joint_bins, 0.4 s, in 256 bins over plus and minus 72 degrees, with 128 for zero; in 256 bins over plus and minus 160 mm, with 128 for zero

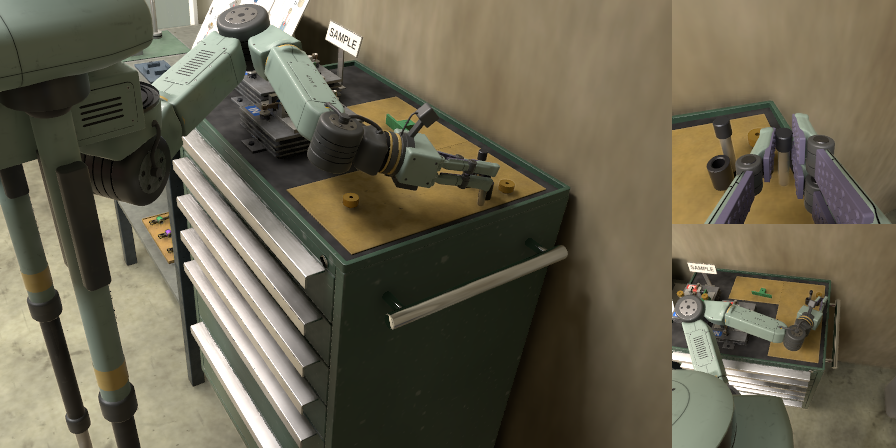R joints -28 105 85 139 153 78 -95, 661 -337 63, 83 -49 -26, -51 -86 0, 14. Torso joints 618. Base. Camera -111 -817 545, 57 60 -56, 74 -67 5

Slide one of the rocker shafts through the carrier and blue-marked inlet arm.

127 131 119 126 119 127 132 14 128 128 128 128
